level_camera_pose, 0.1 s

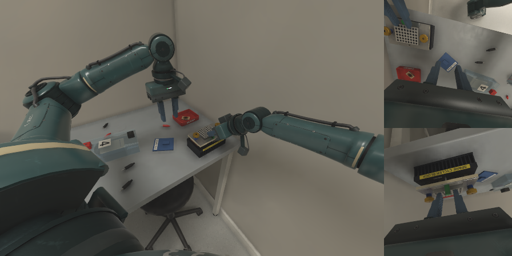R 87 362 454, -43 68 59, -81 0 -59, 26. L -78 265 425, 1 100 0, -83 1 -55, 35. Base. Head 36 37. Camera 456, 0 60 80, 100 0 0
R522590363457568559419500441026 L480566356501600500417501445035 B500500500 E500500

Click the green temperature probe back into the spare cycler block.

R522583362
